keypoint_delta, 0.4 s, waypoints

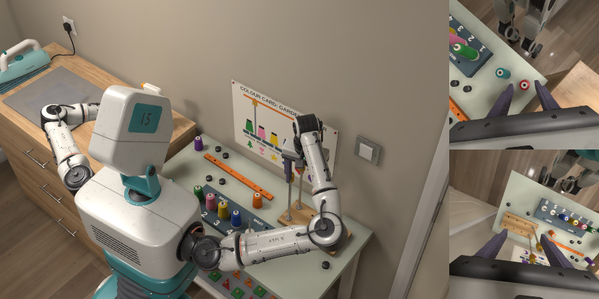R 177 1227 1072, 3 100 8, -90 0 44, 90. L -372 1463 1379, 5 95 -31, -99 0 -15, 58. Base. Camera 1554, -4 70 71, 100 6 0

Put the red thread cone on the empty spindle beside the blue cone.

R500500500 L500552497500500501500500500
